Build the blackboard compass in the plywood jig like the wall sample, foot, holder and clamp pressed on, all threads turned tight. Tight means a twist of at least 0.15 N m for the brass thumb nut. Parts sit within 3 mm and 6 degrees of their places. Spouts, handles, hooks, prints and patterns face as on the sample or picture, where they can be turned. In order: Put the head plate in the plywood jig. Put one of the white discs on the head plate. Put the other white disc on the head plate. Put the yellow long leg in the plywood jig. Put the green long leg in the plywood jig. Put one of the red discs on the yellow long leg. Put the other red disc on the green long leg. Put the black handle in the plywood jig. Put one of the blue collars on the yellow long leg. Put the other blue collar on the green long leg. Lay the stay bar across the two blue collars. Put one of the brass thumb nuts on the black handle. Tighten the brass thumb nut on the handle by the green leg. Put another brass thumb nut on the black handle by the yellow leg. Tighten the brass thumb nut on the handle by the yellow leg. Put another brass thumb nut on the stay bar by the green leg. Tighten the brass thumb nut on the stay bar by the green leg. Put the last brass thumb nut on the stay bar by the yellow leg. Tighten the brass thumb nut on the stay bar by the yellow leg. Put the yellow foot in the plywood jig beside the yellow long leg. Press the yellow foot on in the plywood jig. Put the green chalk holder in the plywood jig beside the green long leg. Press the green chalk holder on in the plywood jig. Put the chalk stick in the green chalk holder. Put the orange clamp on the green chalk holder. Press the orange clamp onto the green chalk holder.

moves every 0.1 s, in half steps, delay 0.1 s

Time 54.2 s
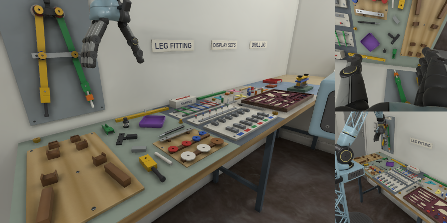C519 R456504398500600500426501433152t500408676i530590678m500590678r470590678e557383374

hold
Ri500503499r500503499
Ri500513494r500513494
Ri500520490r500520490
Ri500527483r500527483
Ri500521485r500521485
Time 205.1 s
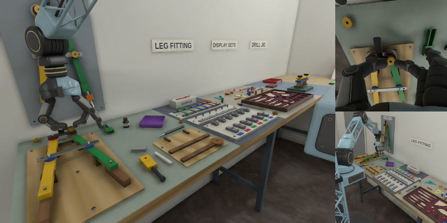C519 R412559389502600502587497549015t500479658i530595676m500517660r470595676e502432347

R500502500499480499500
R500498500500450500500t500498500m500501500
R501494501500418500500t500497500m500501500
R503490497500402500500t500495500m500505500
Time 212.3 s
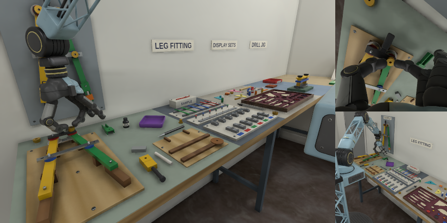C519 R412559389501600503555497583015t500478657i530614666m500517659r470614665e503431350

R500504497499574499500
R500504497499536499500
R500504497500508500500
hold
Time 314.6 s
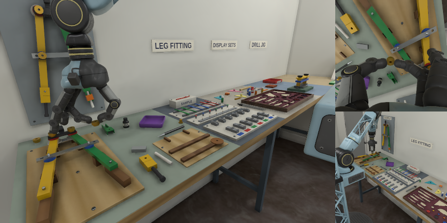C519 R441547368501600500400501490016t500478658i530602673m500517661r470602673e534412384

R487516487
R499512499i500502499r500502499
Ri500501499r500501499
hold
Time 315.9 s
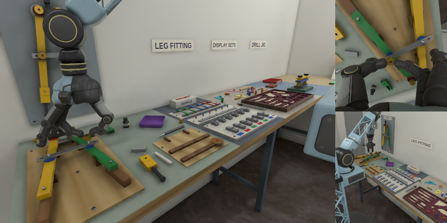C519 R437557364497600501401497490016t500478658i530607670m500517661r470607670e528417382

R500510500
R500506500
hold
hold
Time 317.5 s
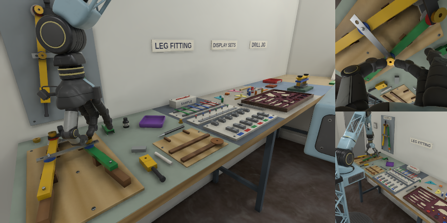C519 R437558365502600502516498599016t500478658i530595676m500517661r470595676e521411359

R501502501501610499500e487498456
R503502503500612500500
R503502503500612500500
R501502501501610499500
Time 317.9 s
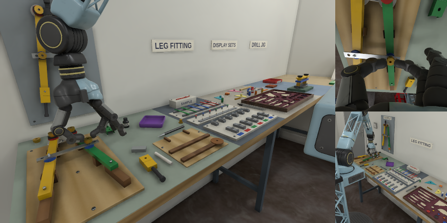C519 R437558365503600500582498558016t500478658i530595676m500517661r470595676e518410350

R501502501501590499500
R501502501501548499500
R501502501500514500500
Re500502508
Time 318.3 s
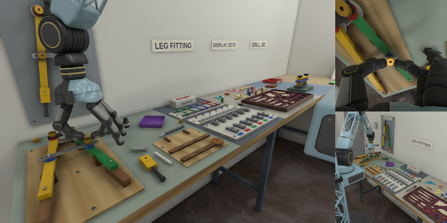C519 R438558365503600498599497510016t500478658i530595676m500517661r470595676e517410342

hold
hold
Rt500508496m500487493
R501502501501494499500t500503499m500495498
R501502501501490499500t500499500m500501500
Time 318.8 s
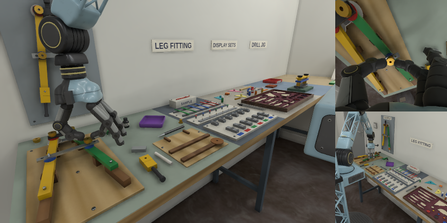C519 R438558365503600498599497510016t500478658i530595676m500517661r470595676e517410343

R501500501500480500500
R501498501500448500500t500499500
R500492500500412500500t500498500m500502500
R499490499500394500500t500497500m500503500
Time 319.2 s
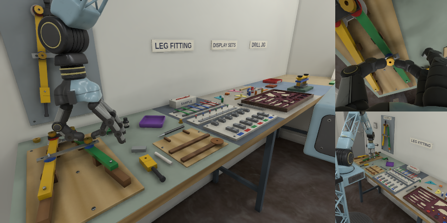C519 R438558365503600499596497528018t500477658i530595676m500518661r470595676e517410345

R500490500501392501500t500496500i500511495m500506500r500511494e516496544
R500494500501392501500t500498500i500520489r500517491
R499496499500392500500i500520488r500517490
R499500499500392500500i500516489r500516489
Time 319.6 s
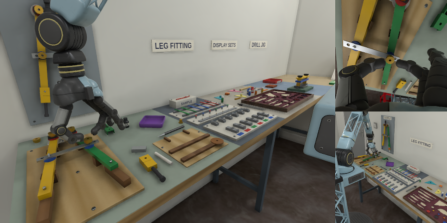C519 R438557365503600503550496587026t500474658i530606671m500523661r470605672e520409353

R501502499500394500500i500511492r500513490
R501500499499396501500r500510492e516506552
R501500499499396501500i500503497
R500502500499398501500i500503497
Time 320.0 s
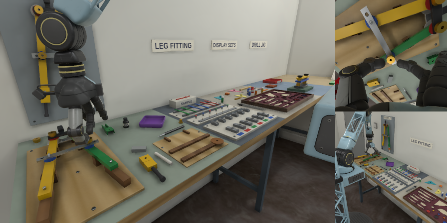C519 R437557365500600504476496597027t500474658i530622660m500524661r470622659e523410361

R499502499500398500500i500504496r500501499
R499504499500400500500e513518558
R500506500499402501500
R503510500499402501500
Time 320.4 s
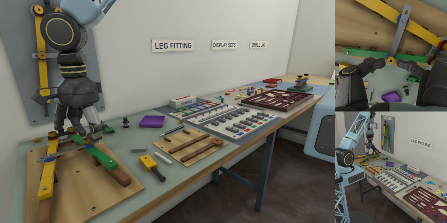C519 R437557364497600502412497548027t500474658i530622660m500524661r470624657e527414375

R501510499500402500500
R500510497500420500500
R499506501500458500500
hold
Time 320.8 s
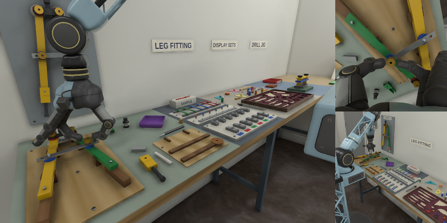C519 R437559364497600500400497492027t500474658i530622660m500524661r470624657e528418382

hold
hold
hold
R501498501t500503500i500503497m500496500
R501498501500504500500t500505500m500494500
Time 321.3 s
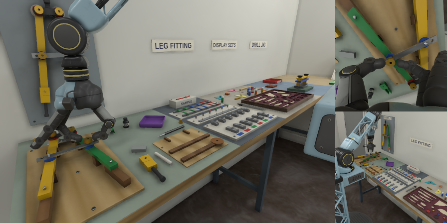C519 R437559364497600500401497487027t500474658i530622660m500524661r470624657e528418383

R501498501500508500500t500505500
R501500501500510500500t500504500m500494500e501502504
R501500501500516500500t500499500m500498499
R501500501499530499500t500501498i500502498m500494496r500497502
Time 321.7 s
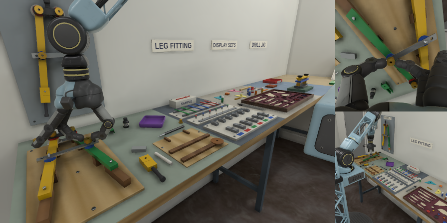C519 R437559364497600500400497492019t500478658i530621660m500519661r470624657e528418383

R500500500499556499500i500500499r500495504
R500502500500580500500t500503498i500499500m500493497r500493506
R501500499500594500500m500495499
R501500499500600500500t500502500i500502498r500495504
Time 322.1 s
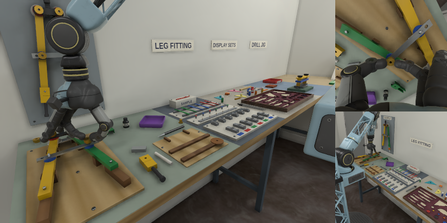C519 R437559365497600501404497528016t500478657i530617664m500517659r470620661e527416378

R503502500500602500500e485484446
R503502500500602500500i500504497r500497502
R503502500500602500500
R501504499500602500500
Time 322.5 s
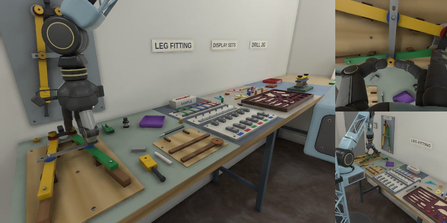C519 R437559365498600503446497584015t500479657i530614666m500517659r470615665e524412367

R501504499501604499500e482494449
R501504499501604499500
R501504499500606500500
R501504499500606500500
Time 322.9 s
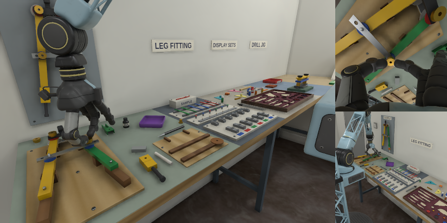C519 R437559365501600503517497599015t500479657i530618663m500517659r470614665e521410357

R500504497500608500500
R500504497501608499500e485504455
R500504497501610499500
R500504497500610500500
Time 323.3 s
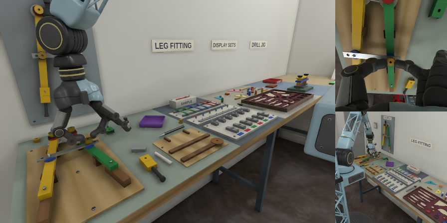C519 R437559365503600502580497559015t500479657i530618663m500517660r470614665e518410347

R500504497500590500500
R500504497500564500500
R500504497500546500500
R500504497500542500500
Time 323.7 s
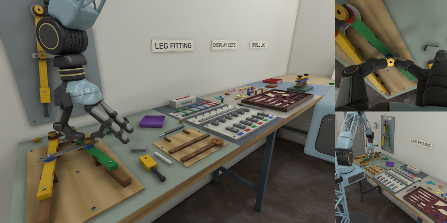C519 R438559364503600500600497495015t500479657i530618663m500517659r470614665e516411338

R500504497499542499500e487510459
R499504499499540499500e481516431
R499504499501526499500
hold
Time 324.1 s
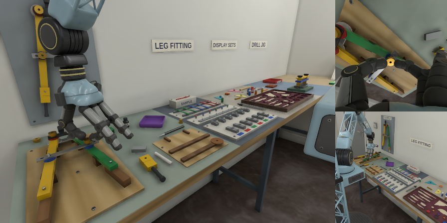C519 R438559364503600499594496467015t500479657i530618663m500517659r470614665e513412329

R499504499
hold
Rm500497499e497502494
R499504499500498500500t500501500m500499500e496504490
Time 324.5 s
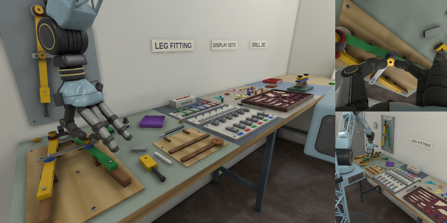C519 R438559364504600499594496465015t500479657i530618663m500517659r470614665e513413328

R499504499500494500500t500499500m500501500e496504487
R499502499500490500500e496504487
R499502499500482500500t500498500m500501500e497502489
R500498500500452500500t500498500m500501500
